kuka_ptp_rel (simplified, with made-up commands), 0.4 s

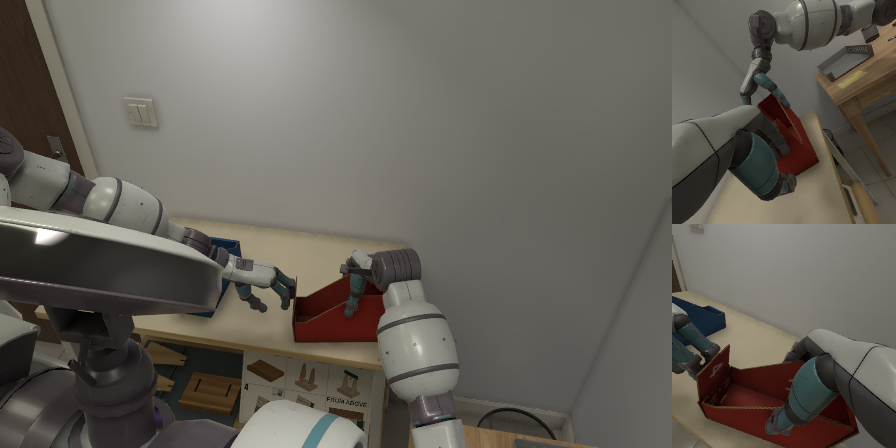R joints 43 19 -27 100 38 -74 21, 727 -19 954, -5 32 -94, 95 32 5, 84, tips 20 5 155, 30 109 155, 6 110 155. L joints 118 46 -146 103 44 14 34, 653 155 923, 19 -24 -95, -35 89 -29, 36, tips 22 -30 153, 30 -86 154, 6 -86 154. Torso joints 542. Base. Camera -170 -314 1913, 74 27 -62, 34 -94 0

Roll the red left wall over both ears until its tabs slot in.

R: PTP_REL {A1 -0.01, A2 0.01, A3 0.02, A4 -0.05, A5 0.05, A6 0.03, A7 -0.04}
R: GRIP(69.2)
L: PTP_REL {A1 0.40, A2 -1.06, A3 -0.68, A4 -0.48, A5 -0.02, A6 0.85, A7 0.90}
L: GRIP(35.7)
